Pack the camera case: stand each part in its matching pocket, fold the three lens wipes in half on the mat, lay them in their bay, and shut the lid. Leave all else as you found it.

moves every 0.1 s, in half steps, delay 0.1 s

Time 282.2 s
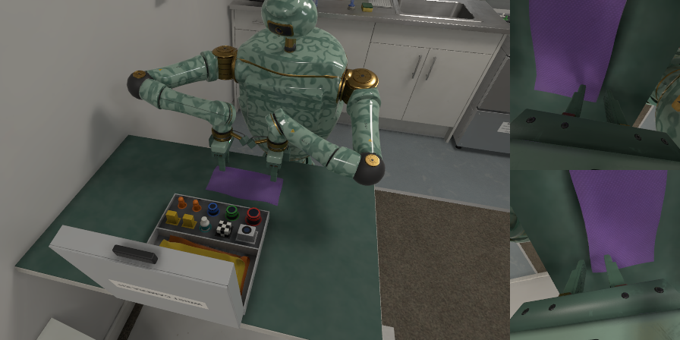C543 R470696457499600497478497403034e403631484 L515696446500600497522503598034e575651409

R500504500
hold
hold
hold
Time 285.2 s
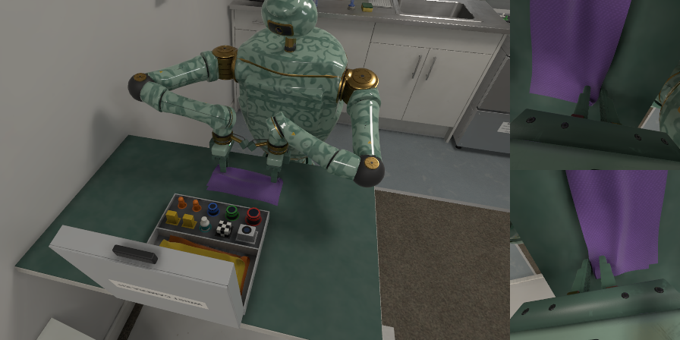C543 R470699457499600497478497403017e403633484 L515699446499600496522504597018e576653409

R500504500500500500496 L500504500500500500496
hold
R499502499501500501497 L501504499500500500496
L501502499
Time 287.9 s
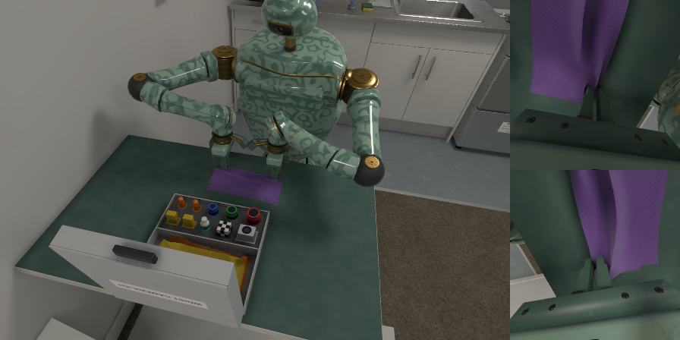C543 R470698457500600497478497403008e403633484 L515698446499600497522503597007e576652409

hold
R499498501499500501497
L501504499500500500497
hold
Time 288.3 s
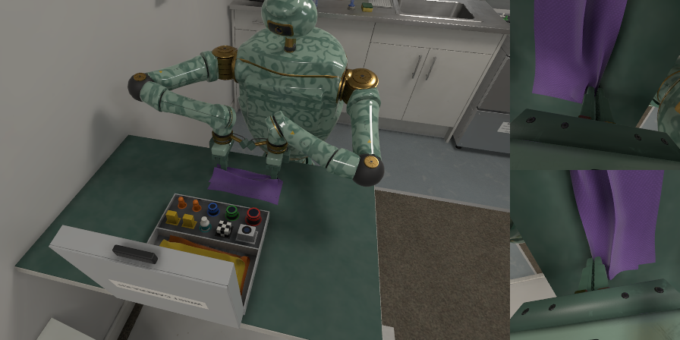C543 R470698457499600497478497403002e403633484 L515698447499600497522503597002e575652409

hold
hold
R498490496 L502492494497500500500
R499476492 L498480490
R499462486497500500500 L496464486
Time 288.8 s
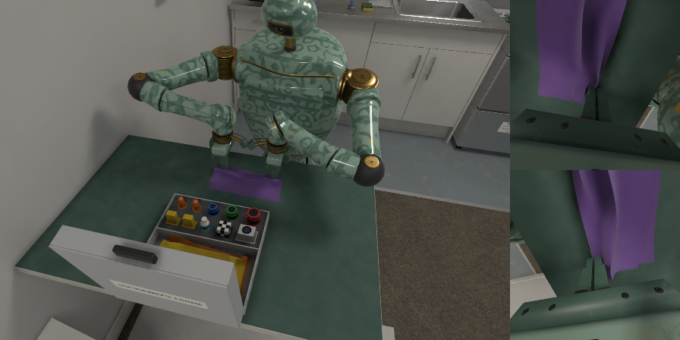C543 R470697456499600497478497403002e403632484 L515697446499600497522504597002e576651409

R497452482 L495452482496498499500
R497448476496500502500 L493448478
R497450473496500502500 L493450475496500499500e497460495
R495454472496500502500 L493452472494500500500
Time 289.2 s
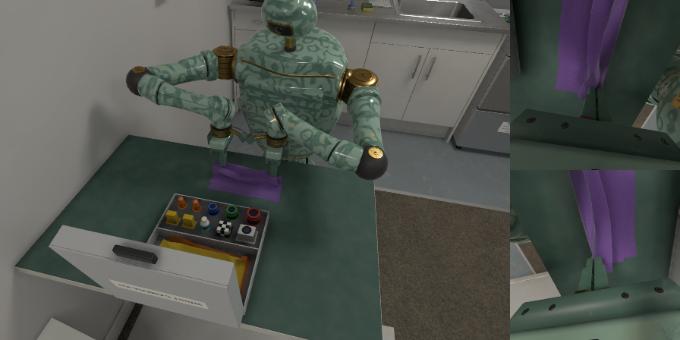C543 R469688452499600495478495403002e403626483 L513688442499600494522506597002e575642407

R492454469494500500500 L494454471
R492454469494500500500 L492454469496500502500
R494454468496500502500 L492454469493500502500
R494456468495500503500 L495454469
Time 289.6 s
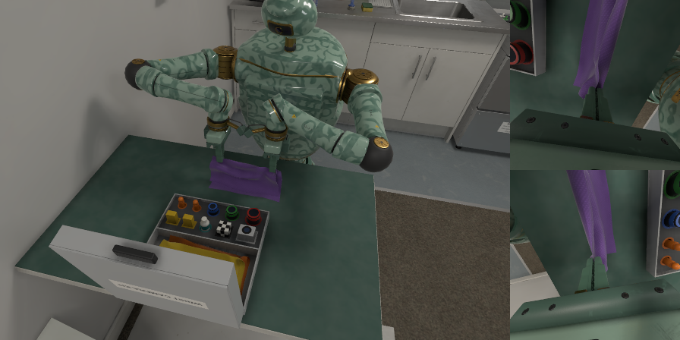C543 R468676445498600491478491403002e405619483 L512677435498600490522510597002e576632406

R494454468493500502500 L495452469494500500500
R492452469493500502500 L493452472493500502500e503470500
R493452472493500502500 L493452475493500502500e503472500
R494450476493500502500 L494450476493500502500e500464503
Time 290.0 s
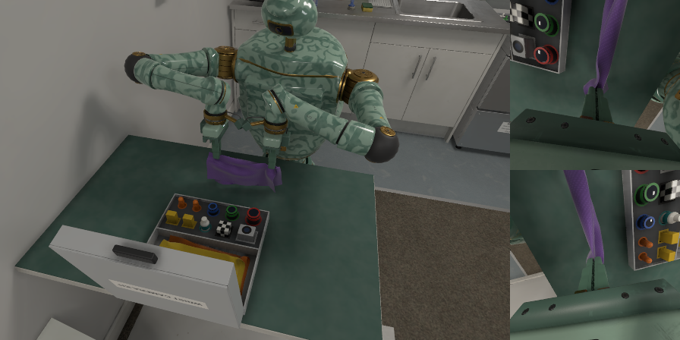C543 R466667439497599487478487403002e406614483 L510668429497599486522514597002e576626406

R496450480490500502500 L494448479490500502500e499458504
R498458485490500502500 L496458486490500502500e499468504
R496470489493500502500 L499470492493500502500
R498484493 L500484494
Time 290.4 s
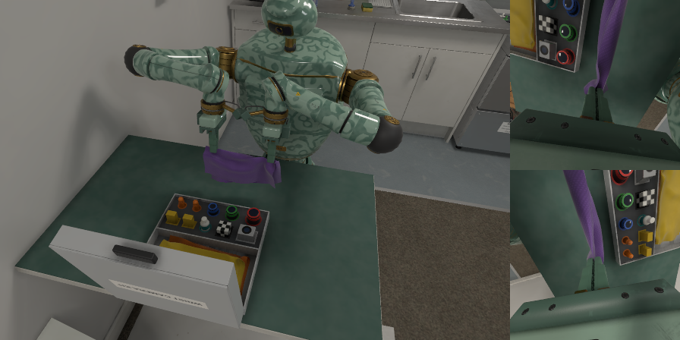C543 R465657434496598481478480404002e407608484 L509657424496598480521520596002e577617407

hold
hold
R500500503
hold
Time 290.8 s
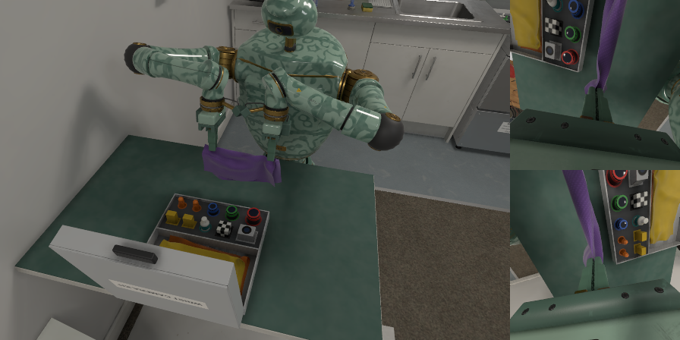C543 R465655433496598480478480405002e407608484 L509656423496598479521521595002e577617407

hold
hold
hold
hold
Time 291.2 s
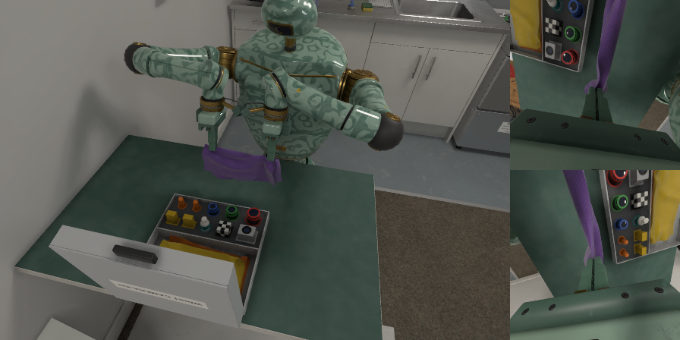C543 R465656433496598480478480405002e407608484 L509656424495598479521521595002e577617407

hold
hold
hold
hold
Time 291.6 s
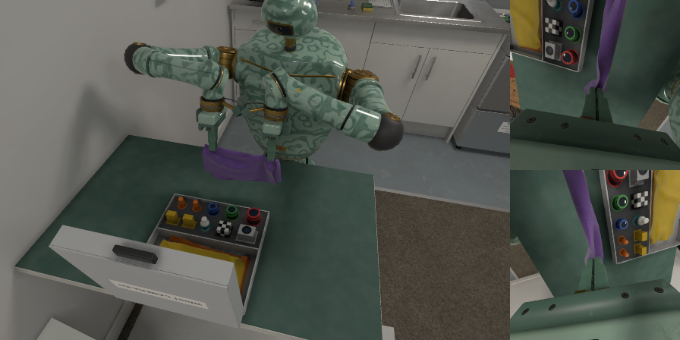C543 R465656433496598480478480405002e407608484 L509656424495598479521521595002e577617407

hold
hold
hold
R497486495497500500500 L497486495497500500500
R493470486493500502500 L492470488494500500500
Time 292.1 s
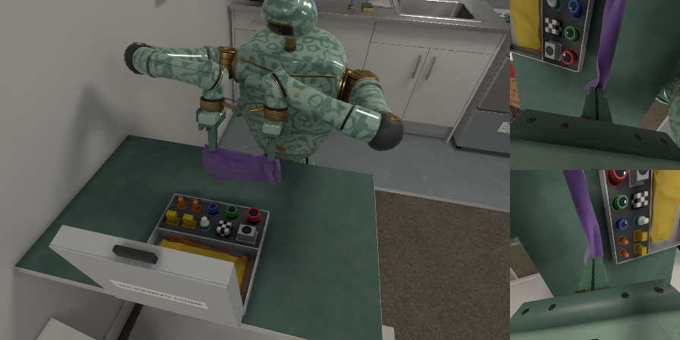C543 R465656433496598480478480405002e407608484 L509656424495598479521521595002e577617407

R489452479489500504500 L489454479490500502500
R484444473488500505500 L487444472489500504500
R482450463489502504500 L482448463489500504500
R479464455489500504500 L479462455489500504500e489490504
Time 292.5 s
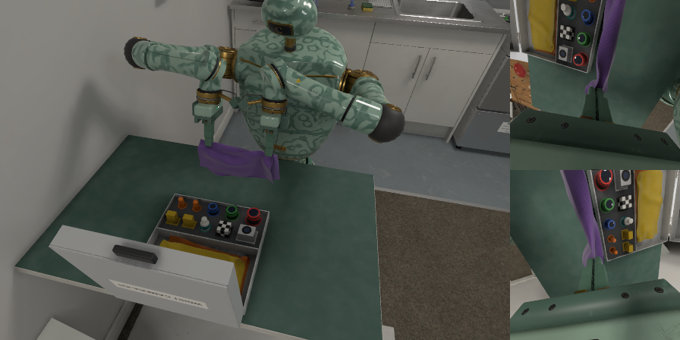C543 R462647429494596474479473406002e408603485 L507647419494596474521527594002e576610408

R475478446490500502500 L475478446490500502500e483512498
R474490439490500502500 L475490441490500502500
R473496436490500502500 L473496436490500502500
R472498435492500503500 L473498436490500502500
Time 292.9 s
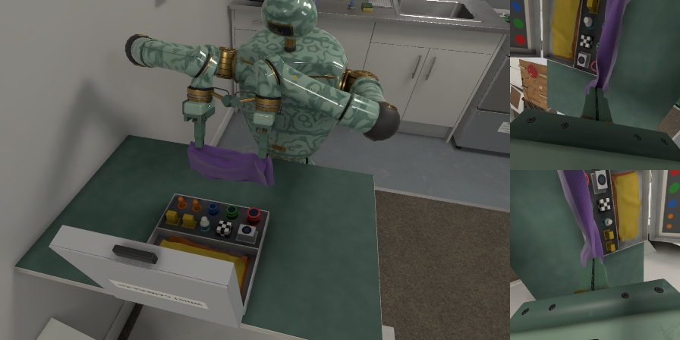C543 R457641417492594467479466408002e409602484 L501642408493594467521534592002e572611408

R472500435492500503500 L473500434492500503500
R473500434492500501500 L473500434492500503500e472536499
R473500434492500501500 L473500434490500502500e467540501
R472500435490500502500 L473500434490500502500
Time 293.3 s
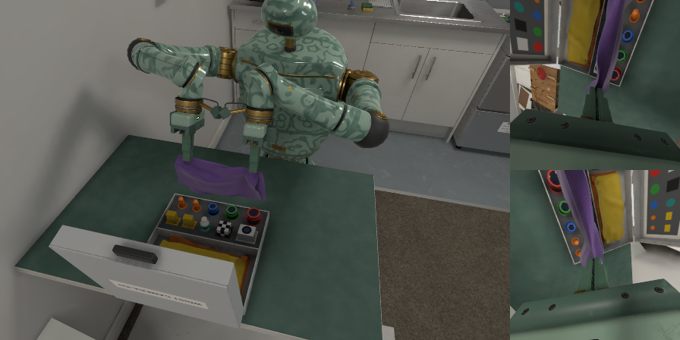C543 R451641403491592462479461410002e412603480 L495641393491592462520539590002e567617408

R472500435492500503500 L473502434492500503500
R473500434492500503500 L473500434490500502500
R475502432490500502500 L476502433490500502500
R476502433487500502500 L476504433490500502500
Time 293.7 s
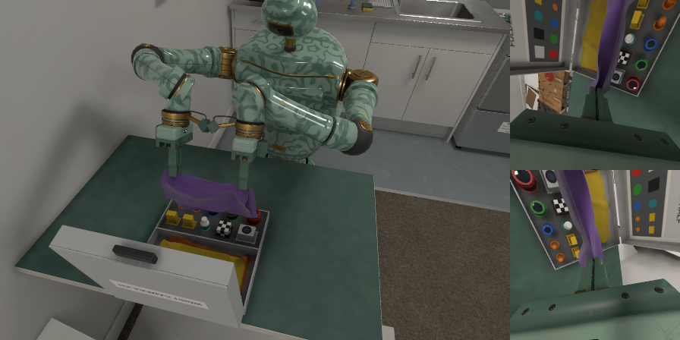C543 R445641388490590458480457412002e416605474 L489641378490590458520544588002e559624409

R477504432483500504500 L477506432483500504500
R480506429476500506500 L480506429475500504500
R483508429473500506500 L483508429472502507500
R483508429473500506500 L484508427472502507500
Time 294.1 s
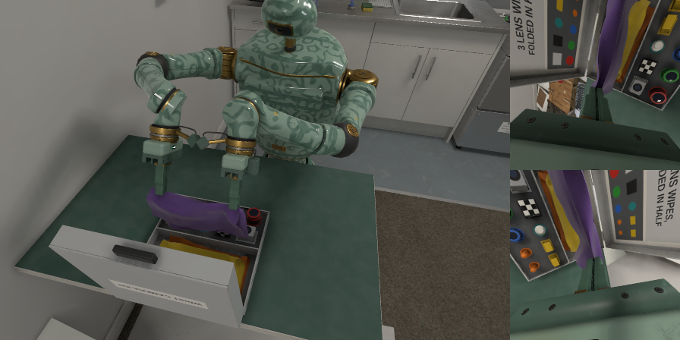C543 R440642373488585448481447418002e421609468 L484643363489585448519553583002e552628411

R484508427473500506500 L484508427472500507500
R483508429472500507500 L484508427472500507500
R484512430472500507500 L484510430472500507500
R486514431473500506500 L486512431473500506500
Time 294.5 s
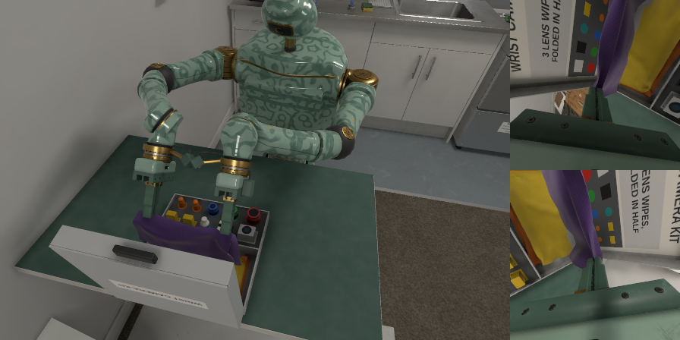C543 R436645357484573433484431429002e425616463 L480645347485573433516568571002e550630412

R486520434478500504500 L486518434478500504500
R486524440482500503500 L486524440480500504500
R489524453486500504500 L490522451483502504500
R492518466489500504500 L494516465489502504500
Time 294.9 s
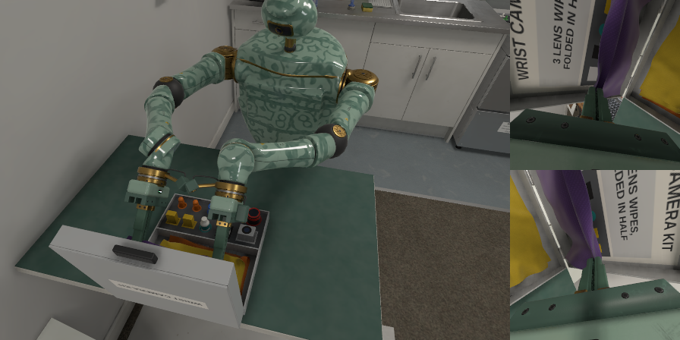C543 R433649343483561423486421440002e433623457 L477649333483561423514579560002e546631414

R496508483 L497506482
hold
L501498501
hold
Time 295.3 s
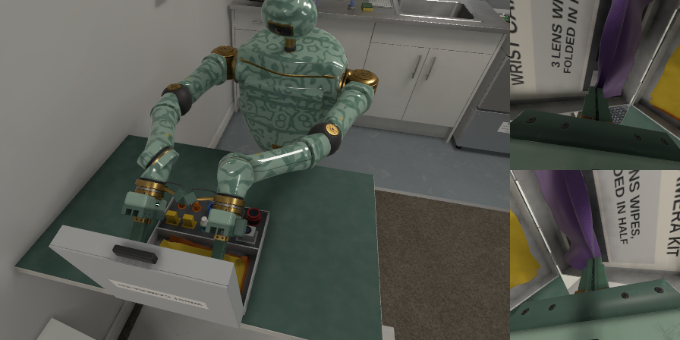C543 R432652338482557420488418444002e438626455 L476652328481557420513582556002e543631416

hold
hold
hold
hold
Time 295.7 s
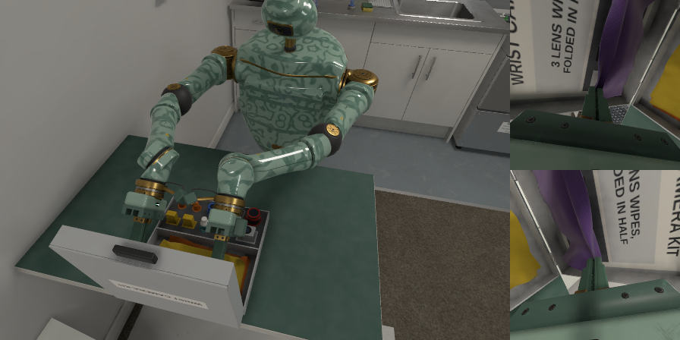C543 R432652338482557420488418444002e438626455 L476652328481557420513582556002e543631416

hold
hold
hold
hold
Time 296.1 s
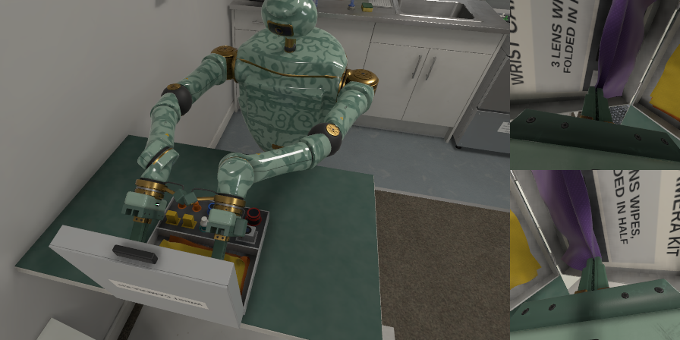C543 R432652338482557420487418444002e438626455 L476652328481557420513582556002e543631416

hold
hold
R500500500
R501506501 L501506501
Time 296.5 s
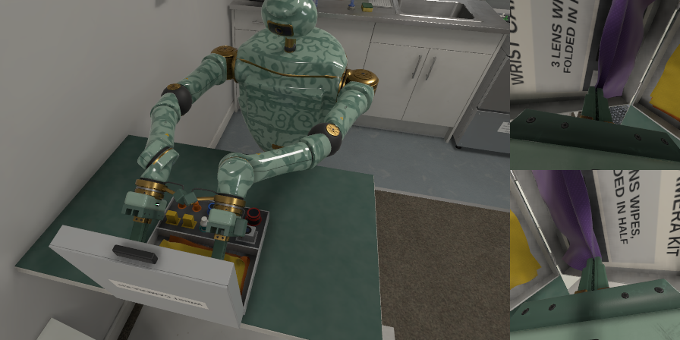C543 R432652338482557420487418444002e438626455 L476652328481557420513582556002e543631416

R503516503 L500516503
R503528503 L500528503501498499500
R504536501503500500500 L500536503
R506536505504500498500 L499538507503500500500
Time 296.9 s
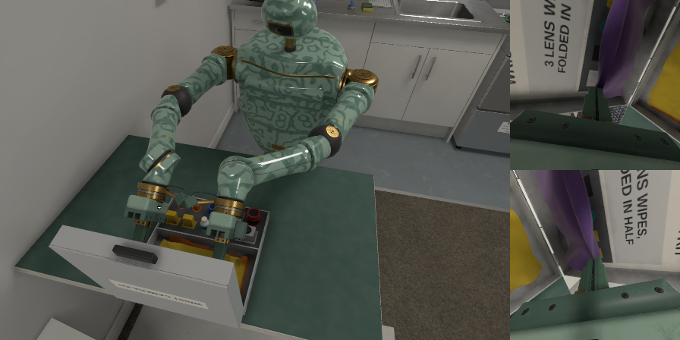C543 R432656338482557420487418444002e438628455 L476656328482558420513582556002e543633416

R506534511504500498500 L502536513506500500500
R507534519508500497500 L504534520510500498500
R507532525513500498500 L504532525511500496500
R509530529515500498500 L506532529514500496500
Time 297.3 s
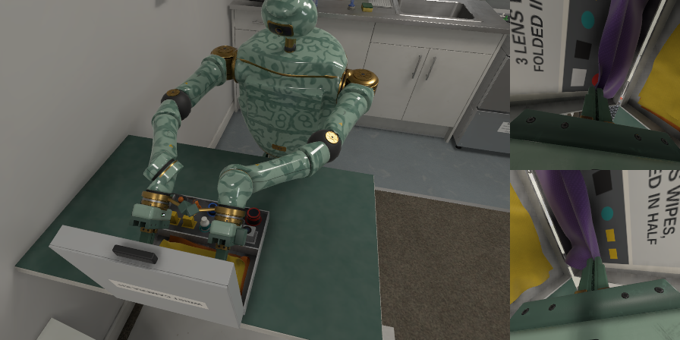C543 R433664340482561423486421440002e436631455 L476664331483561423513579560002e544637416

R508530534517500496500 L508530531517500496500
R508530534518500495500 L508530534520500496500
R508530534521500494500 L508530536522500496500
R509530535524500494500 L509530535522500496500
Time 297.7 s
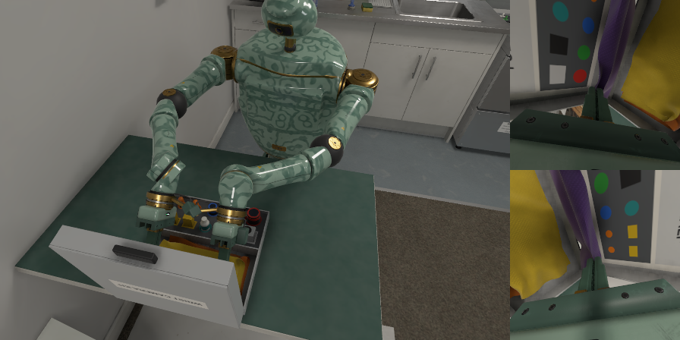C543 R435671347484570431484429432002e433632457 L478671337485570431516571569002e546641415

R509528535524500494500 L509528535524500494500
R508528536524500494500 L508528536524500494500
R508528536524500494500 L507528538524500494500
R509526538524500494500 L508528536522500496500
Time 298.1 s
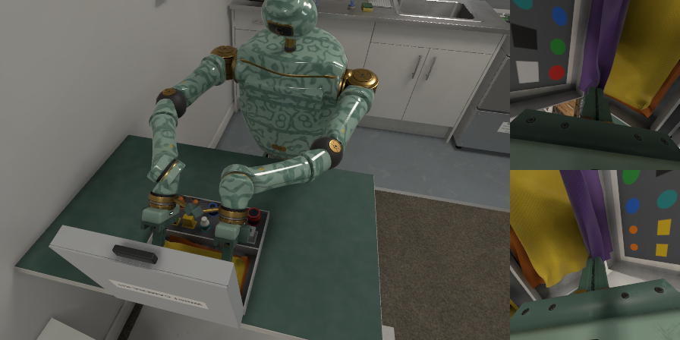C543 R437678354487582444481442420002e433631457 L480678345487582444518557580002e546642415

R509526538522500496500 L508528536522500496500
R509526538522500496500 L509528538524500494500e495498503
R508528536524500494500 L509526538524500494500e495496503
R509526538524500494500 L509524538524500494500e493502505
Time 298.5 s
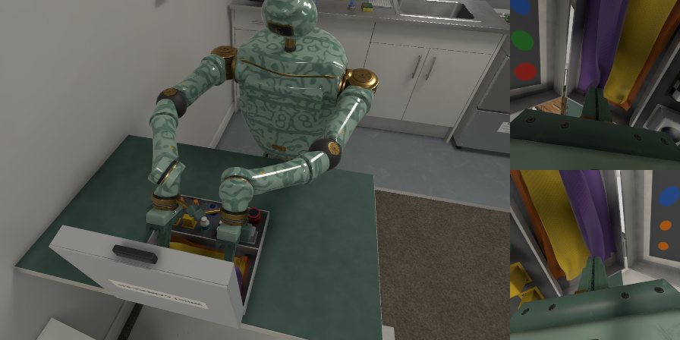C543 R438684362490590458480457412002e433631457 L481684352491591459520543588002e545644416

R509524538522500496500 L508526536524500494500
R508520531520500496500 L506520529518500495500
R506512521514500496500 L506512521511500496500
R505506512 L505506512507498498500
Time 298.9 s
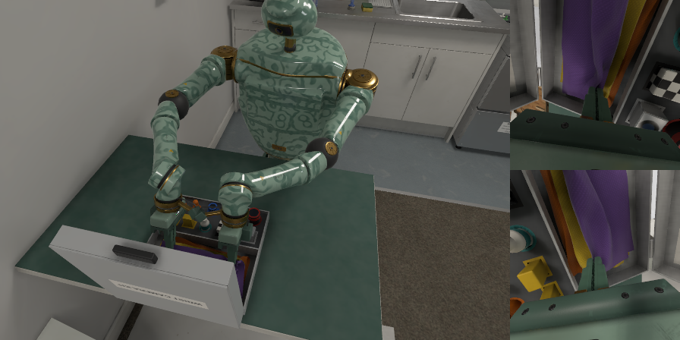C543 R440690370494597475478474406002e436632456 L483690360495596474522526594002e544645417

hold
L500500503
hold
L501498501
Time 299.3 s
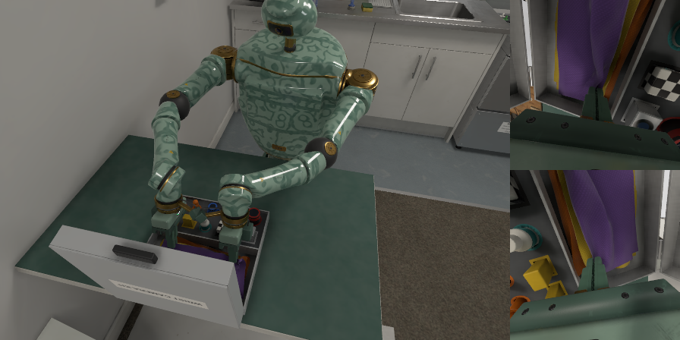C543 R441690371495597476478476405002e435632456 L483691361495597476521524595002e543645417

hold
R499498501500500500516 L500498500500500500516
hold
hold
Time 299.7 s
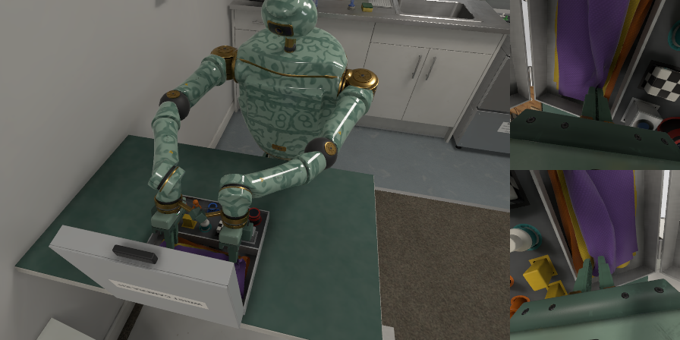C543 R440690371495597476478476405018e435632456 L483691361495597476521524595015e543645417

L500498503
hold
hold
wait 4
R502488504 L502486504
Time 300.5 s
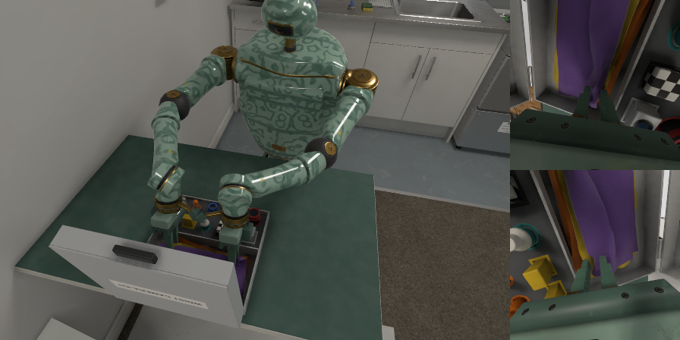C543 R440690371495597476478476405018e435632456 L483691361495597476521524595018e543645417

R501474508 L503474505499502501500
R499458510499500501500 L503460508
R501450511 L505450510499500501500
R499446510496498502500 L502444510496500502500
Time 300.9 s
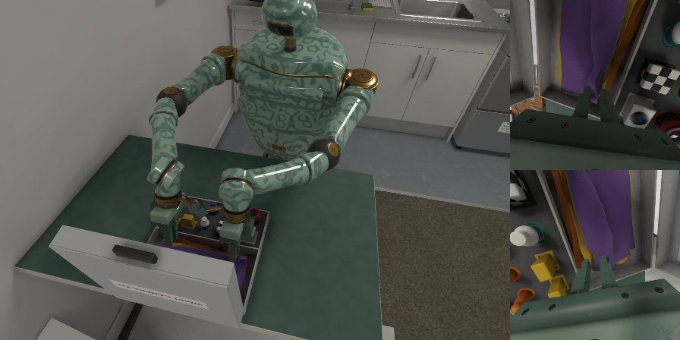C543 R440685372494597476478475406018e433629457 L484686362494597476522525594018e545644416

R502446507494498500500 L502444507494500500500
R500444506494500500500 L502444504494500500500
R502444504494500500500 L502446504496500502500
R502456504496500502500 L502456504496500502500
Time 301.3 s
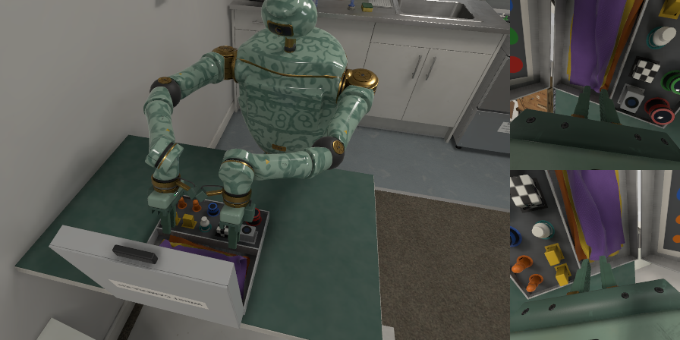C543 R440674373494596472479472406018e429623459 L484674363494596472521529593018e547641415

R502468504 L500468506
R500482503 L500482503497500500500
hold
hold
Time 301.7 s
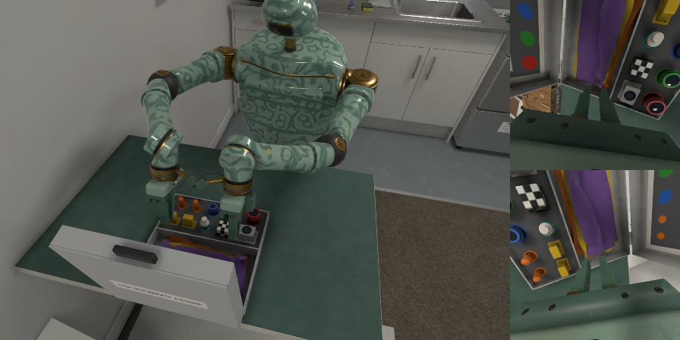C543 R440667374493595470479470407018e428619461 L484667364493595470521531593018e548638414

R501500501497500500500
hold
R501498501500500500500
hold
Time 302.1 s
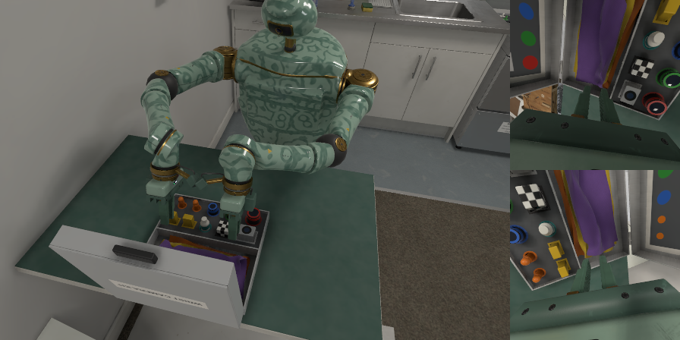C543 R440667374493595469479469407018e427619461 L484667364493595470521531593018e548639414

hold
R500508494500500500493 L500508497501500499493
R499518486497500500500 L500518494503500500500
R500530479497500500496 L499532489503500500496
